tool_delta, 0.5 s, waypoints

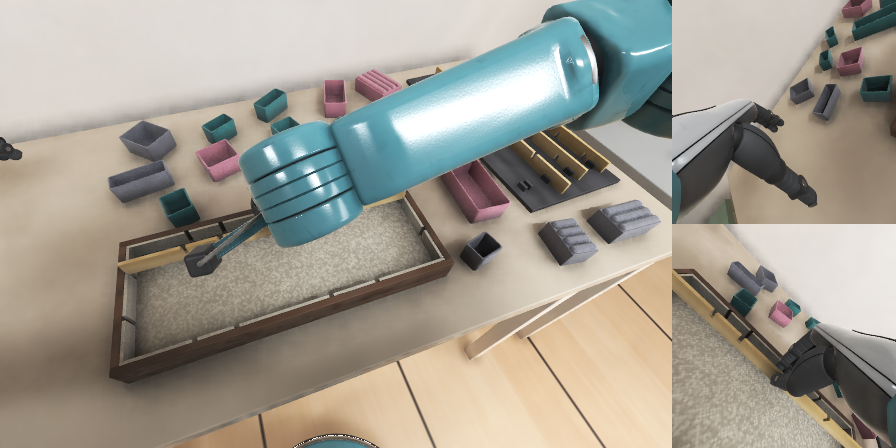R -83 341 251, -3 100 8, -39 -8 92, 0, tips 15 39 124, 20 53 125, 5 53 125. L -427 269 253, 0 100 0, 0 0 -100, 96, tips 15 12 123, 21 -106 124, 4 -106 125. Base. Head 0 54. Camera 394, 0 81 59, 100 0 0

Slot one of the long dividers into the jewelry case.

R500499512500500499501t500518492i500486494m500494497 L500500500500500500500 B500500500
